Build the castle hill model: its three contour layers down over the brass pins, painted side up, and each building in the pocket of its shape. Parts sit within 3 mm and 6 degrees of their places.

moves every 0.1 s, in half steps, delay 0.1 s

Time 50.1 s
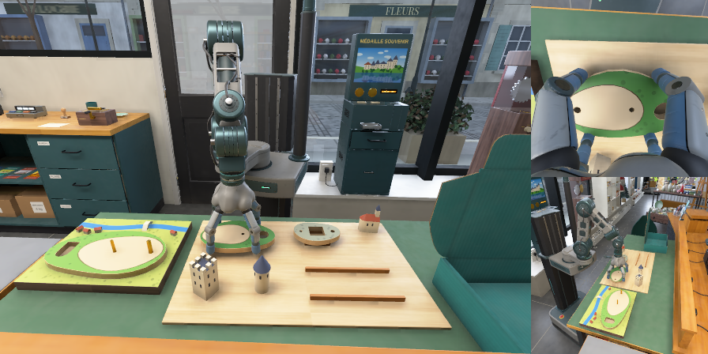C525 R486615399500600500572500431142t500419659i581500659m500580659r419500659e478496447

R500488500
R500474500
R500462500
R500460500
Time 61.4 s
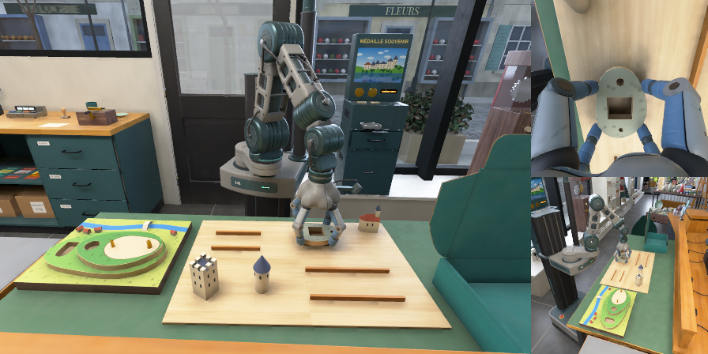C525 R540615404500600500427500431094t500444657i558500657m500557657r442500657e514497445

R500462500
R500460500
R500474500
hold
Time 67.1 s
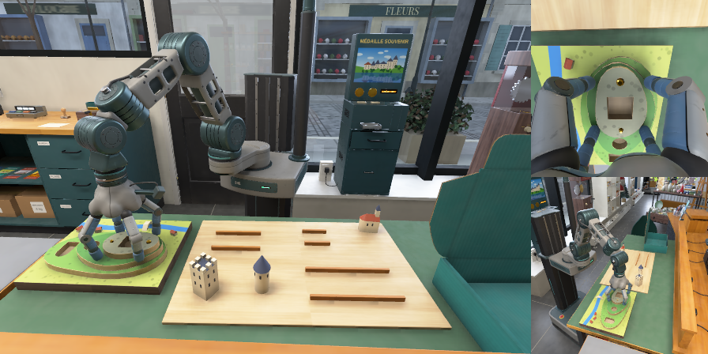C525 R424606379500600500427500431112t500435658i566500657m500566657r435500657e454504433

R516450503500498500500t500506500i494500500m500494500r506500500
R550440511t500512500i488500500m500488500r512500500
R584444519500496500500t500512500i488500500m500488500r512500500
R609462525500492500500t500512500i488500500m500488500r512500500
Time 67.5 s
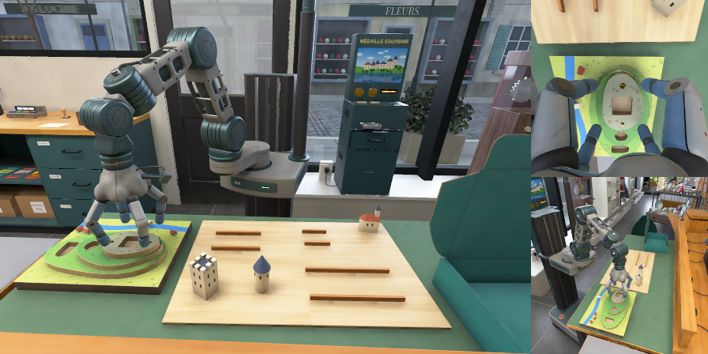C525 R431596381500600500428500430097t500443658i558500657m500559657r442500657e459501438

R619482528502490499500t500512500i488500500m500488500r512500500e556480549
R623494529502486499500t500512500i488500500m500488500r512500500
R623500529502482499500t500505500i494500500m500490500r505500500
R625500529502480499500t500504500i495500500m500495500r505500500
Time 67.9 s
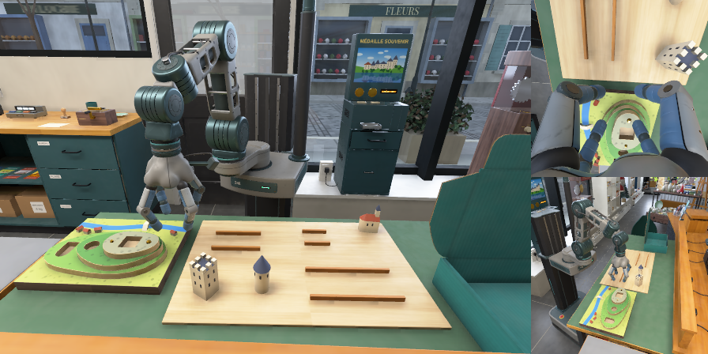C525 R459592387499600500436499423067t500458658i544500658m500544657r456500658e475495451

R623500527501480497500t500503499i497500499r503500499
R621500528501480497500t500508498i490500498m500492498r511500498
R623500529502480499500t500503499i496500499m500496499r504500499
R625500528502480499500t500498500i500500501m500499500r500500501
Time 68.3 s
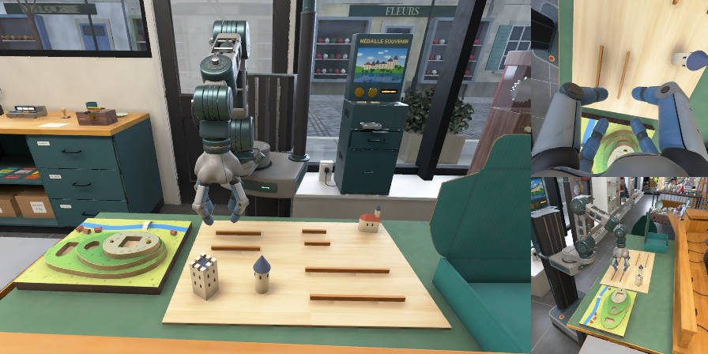C525 R482592393500600500446500416058t500463656i539500657m500539657r461500657e481495456

R623500529499480498500t500496501i503500501r497500501
R621500528499482498500
R623500527502482499500
R623500529502480499500
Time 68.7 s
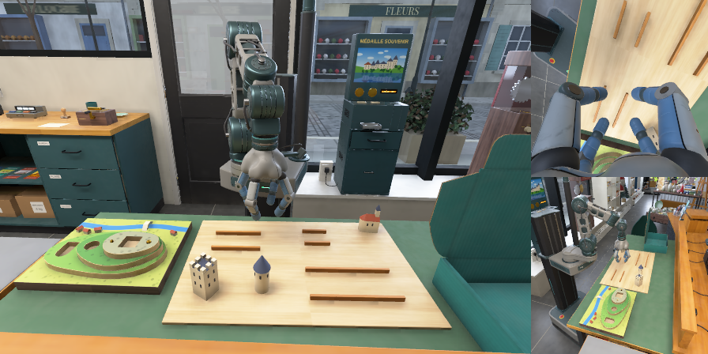C525 R512592399499600500460500408061t500460657i540500657m500540657r460500657e491495460

R623500529499480498500
R621498530499480498500
R621500528502480499500
R623500527502480499500
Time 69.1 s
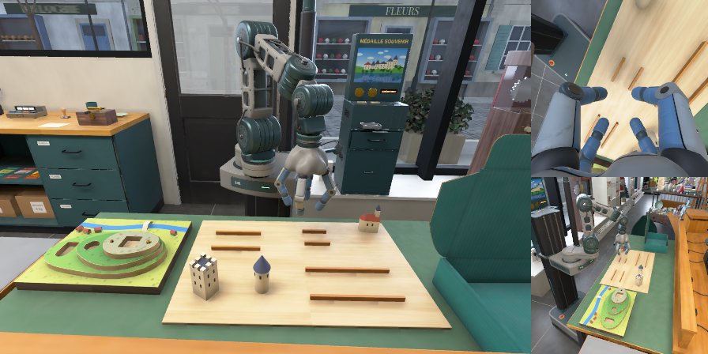C525 R534592405499600500472500404061t500460657i540500657m500540657r460500657e498495459

R623500527499482498500
R621498530499482498500
R621500528499484498500
R616500527499488498500
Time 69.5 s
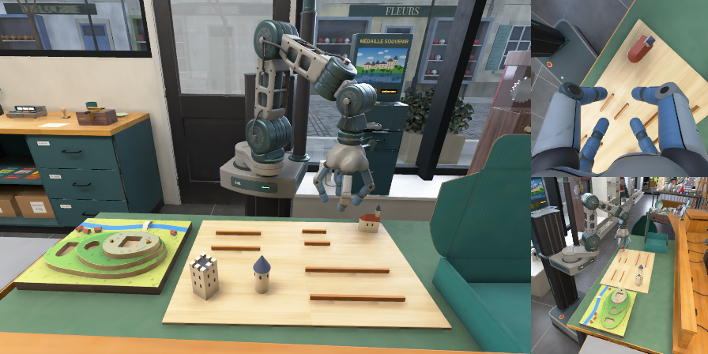C525 R564592411499600500487500401061t500460657i540500657m500540657r460500657e516495454

R605500525
R578498519499498498500
R550500511
R523500505
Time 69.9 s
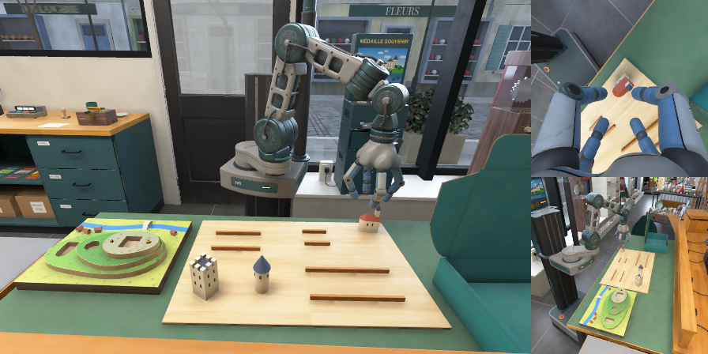C525 R580592415499600500490500401061t500460657i540500657m500540657r460500657e526497453

hold
hold
hold
hold
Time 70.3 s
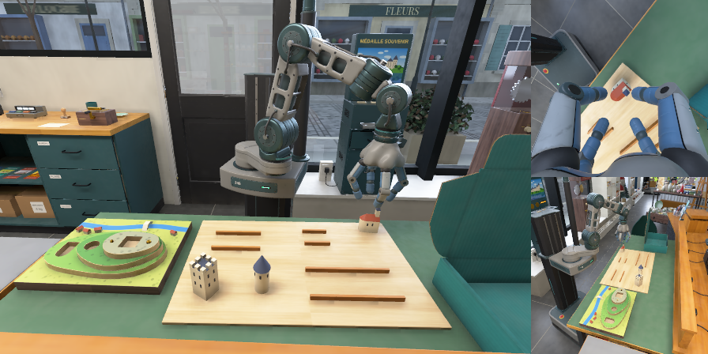C525 R582592416500600500489500401061t500460657i540500657m500540657r460500657e528497453

R499526498
R499554498
R497574499
R498576501t500505500i494500500m500495500r506500500
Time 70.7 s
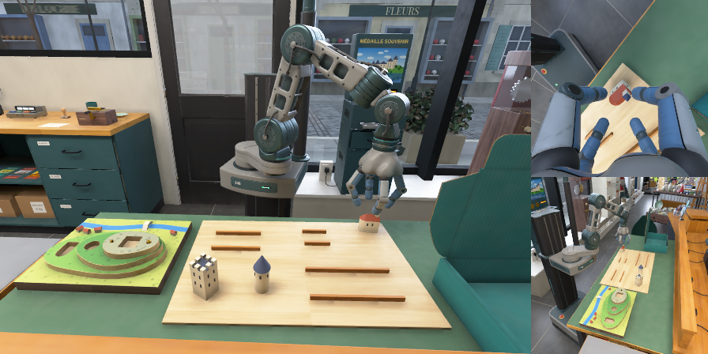C525 R582600415500600500489500401061t500460657i540500657m500540657r460500657e530498451

R498560501t500511500i488500500m500489500r512500500
R500538500t500512500m500489500
R500518500t500512500i488500500m500489500r512500500
Rt500512500i501500499m500489500r500500499
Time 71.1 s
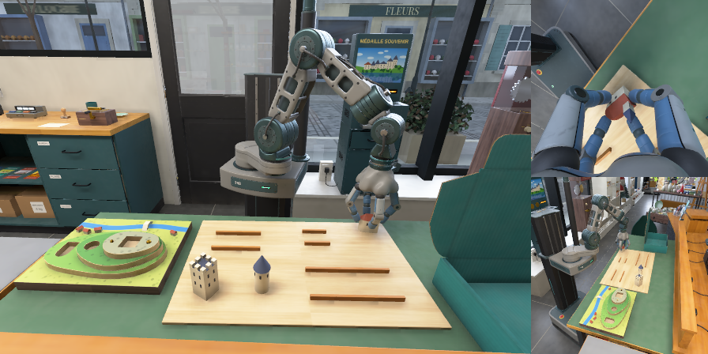C525 R582611415500600500489500401039t500472657i534500659m500529657r466500659e536500447

Rt500508500i497500499r503500499
Rt500506496i481500492m500489494r519500492
Rt500513491i466500484m500478486r535500484
Rt500520486i457500476m500469478r544500475
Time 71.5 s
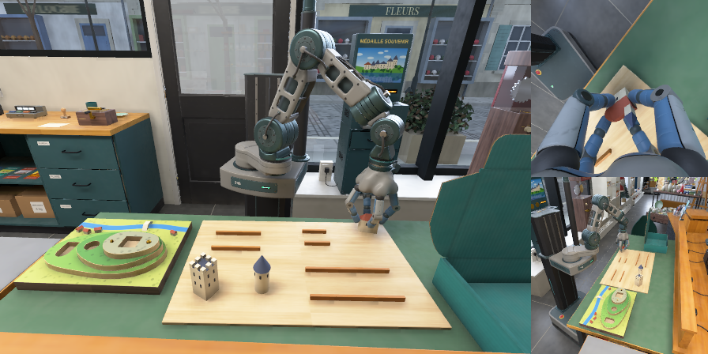C525 R582611415500600500490500401026t500477656i533500658m500522656r467500658e536500447

R500496500m500471481r542500476
R500486500t500519490i459500477
R500474500t500518490i460500478r541500477
R498464501
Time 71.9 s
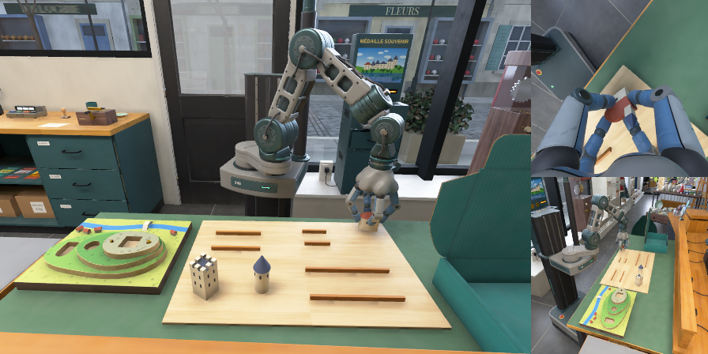C525 R582609415500600500490500401024t500478655i532500657m500521655r468500658e535500448

R500460500
R500474500
hold
R500500500
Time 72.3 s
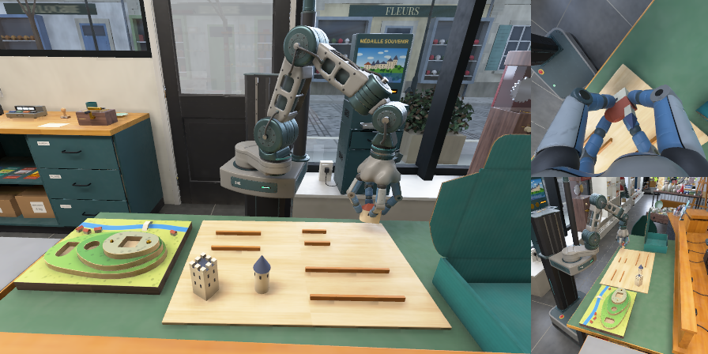C525 R582603415500600500490500401024t500478655i532500658m500521655r468500658e532498450

hold
R498494501
R489476497
R475456494
R439452486500498500500
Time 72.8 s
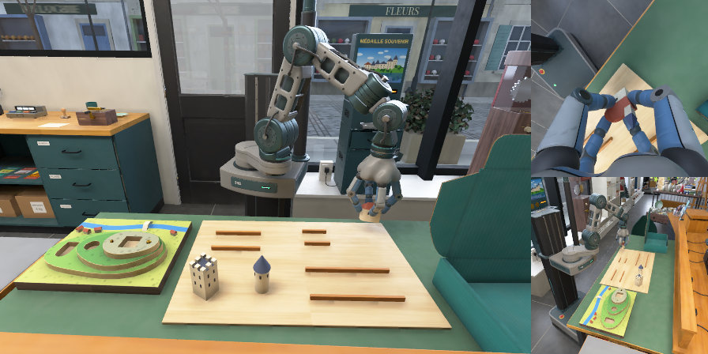C525 R581601415500600500490500401024t500478655i532500658m500521655r468500658e531498450

R403462479500494500500
R381478472500486500500
R377488471501478502500i459501477m500474484
R377496471501470502500m500477486
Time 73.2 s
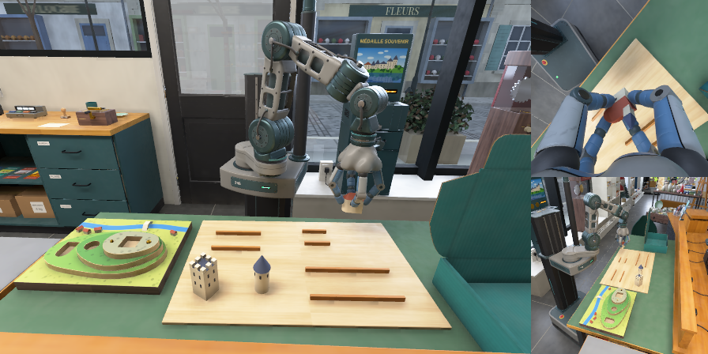C525 R560593410501600499497499400024t500476656i532500657m500518654r468500658e510495455

R375498472501464502500
R375498472501462502500
R377498471501462502500
R377498471501462502500
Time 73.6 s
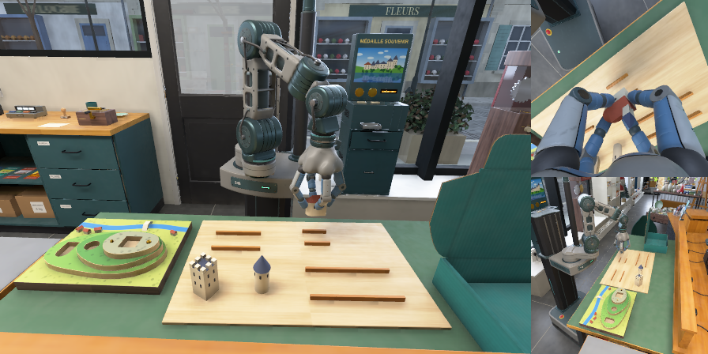C525 R537593405501600500519500402024t500476656i532500657m500518654r468500658e498495457

R375498472501460502500t500521489m500478487r541500476
R374498476500460500500
R375498478500462500500
R376498480501462502500
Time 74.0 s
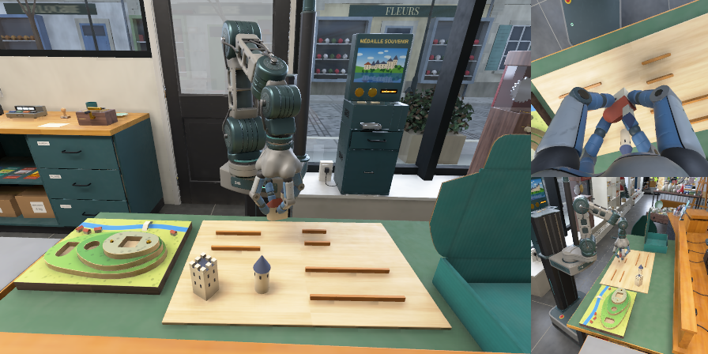C525 R510592399501600500547500412024t500476656i532500657m500518654r468500658e486495459

R376498480501460502500
R376498482499460503500
R374498482498462501500i460499477m499479488r541499476
R374498482498462501500i460499477m499479488r542499476
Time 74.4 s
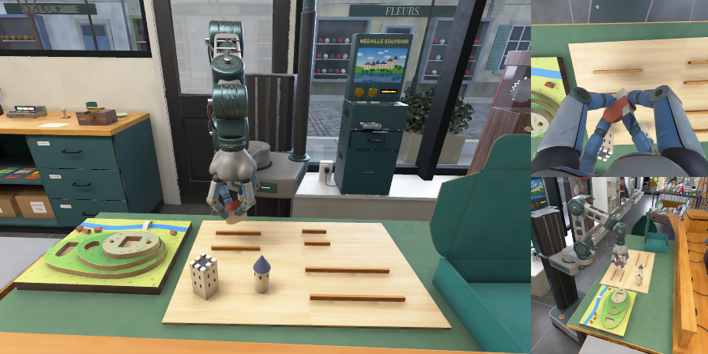C525 R480592395500600500573500431024t500476656i532500657m500519654r468500658e474495459

R374500480501460502500i460498477m499479488r542498476
R376498480501460502500i460498477m499479488r542498476
R376498482498462501500i460498477m499479488r542498476
R374498482498462501500i460498476m499479488r542498475
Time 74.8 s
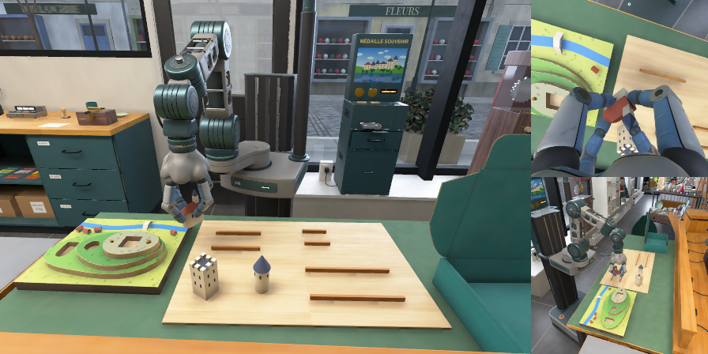C525 R457592391501600501587500452024t500476656i532500657m500519654r468500658e466495455

R374498480499462503500i460498477m499479489r542498476
R376498480499460503500i460498477m499480489r542498476
R374498482498460501500i460498477m499480489r542498476
R374498482498464501500i459497476m499480488r542497475
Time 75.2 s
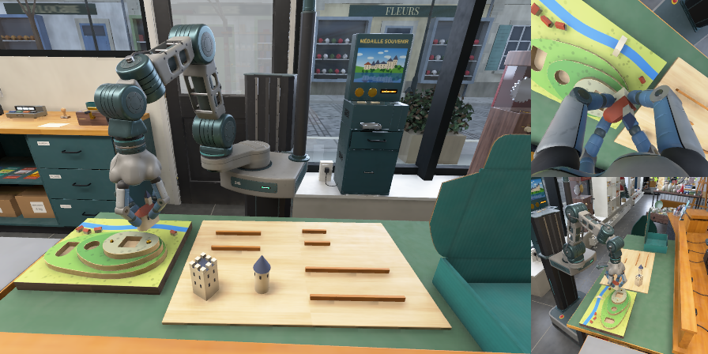C525 R430591387500600501598500478024t500476656i532500657m500519654r468500658e454498449

R374500480499466503500i459497476m499480488r542497475
R376502480499472503500i460497477m499480489r542497475
R378508481499480503500i460497476m499480489r542497475
R389528482i460497476m499480489r542497475
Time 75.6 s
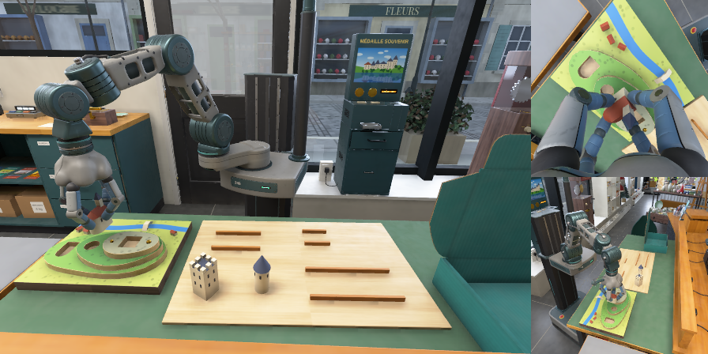C525 R403591384501600501600499503024t500476656i532500657m500519654r468500658e440506442

R408544484498496501500i460497476m499480489r542497475
R446548488i460497476m499481489r542497475
R479540494499500503500i460497476m499481490r542497475
R499524496i460497476m499481490r542497475
